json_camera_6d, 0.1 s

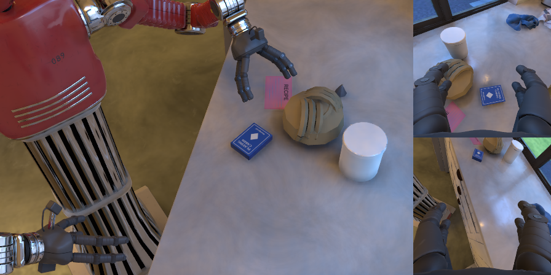R -230 214 1103, 65 2 76, 74 20 -64, 126, tips 18 -74 147, 18 74 147, -18 74 147, -18 -74 147. L 161 -139 1348, 46 88 7, -83 46 -31, 123, tips 18 70 147, 18 -69 147, -18 -69 147, -18 69 147. Camera 1212, -9 -61 -79
{"right": {"position": [-0.230, 0.214, 1.103], "rotation": [0.160, -0.981, -0.114, 0.743, 0.196, -0.640], "gripper": 0.126, "thumb": [0.018, -0.074, 0.147], "index": [0.018, 0.074, 0.147], "middle": [-0.018, 0.074, 0.147], "ring": [-0.018, -0.074, 0.147]}, "left": {"position": [0.161, -0.139, 1.348], "rotation": [0.302, -0.084, -0.950, -0.833, 0.462, -0.305], "gripper": 0.123, "thumb": [0.018, 0.070, 0.147], "index": [0.018, -0.069, 0.147], "middle": [-0.018, -0.069, 0.147], "ring": [-0.018, 0.069, 0.147]}}

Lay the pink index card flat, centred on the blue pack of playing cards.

{"right": {"position": [-0.230, 0.213, 1.103], "rotation": [0.160, -0.981, -0.112, 0.743, 0.195, -0.640], "gripper": 0.126, "thumb": [0.018, -0.074, 0.147], "index": [0.018, 0.074, 0.147], "middle": [-0.018, 0.074, 0.147], "ring": [-0.018, -0.074, 0.147]}, "left": {"position": [0.174, -0.152, 1.396], "rotation": [0.222, 0.037, -0.974, -0.906, 0.378, -0.192], "gripper": 0.105, "thumb": [0.018, 0.060, 0.147], "index": [0.018, -0.059, 0.147], "middle": [-0.018, -0.059, 0.147], "ring": [-0.018, 0.059, 0.147]}}
